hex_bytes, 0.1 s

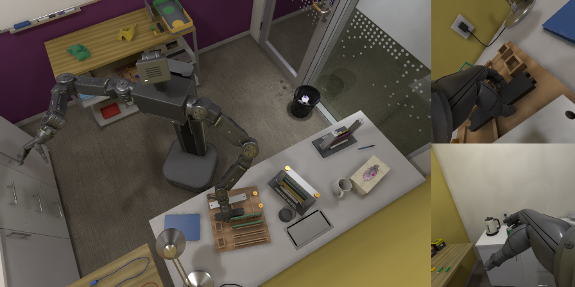R -815 995 396, 3 53 -85, -94 -27 -20, 81, tips 13 -10 103, 18 89 104, 3 90 105, -11 90 102, -24 88 86. L 24 1513 256, 8 100 -4, -21 5 98, 47, tips 13 -9 104, 20 -69 105, 5 -69 105, -8 -34 55, -17 -33 50. Base. Camera 2291, -2 90 43, 100 2 0

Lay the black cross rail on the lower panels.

8008008008008008000008008008008008008008008008008008008008008008008008008008008008008C6800800800800800800800800800800800800800800800800800800
